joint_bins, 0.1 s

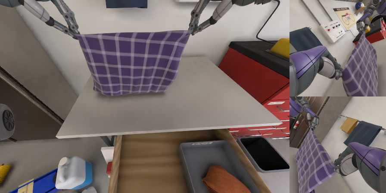R joints 107 52 -36 99 98 -69 -10, 564 -157 424, 29 37 -88, 53 71 47, 0, tips 14 42 124, 23 51 126, 4 48 125, -12 47 122. L joints 92 41 -2 104 82 -92 -8, 541 218 425, 34 -35 -88, -60 63 -48, 0, tips 14 -39 125, 22 -50 125, 4 -49 127, -12 -47 122. Torso joints 342. Base. Head 0 46. Camera 191 0 498, 70 0 -72, 0 -100 0

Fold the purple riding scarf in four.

117 138 131 144 129 133 132 0 128 128 128 128 128 128 128 128 128 128 128 128 112 132 136 144 130 129 134 0 128 128 128 128 128 128 128 128 128 128 128 128 128 128 128 128 128 128
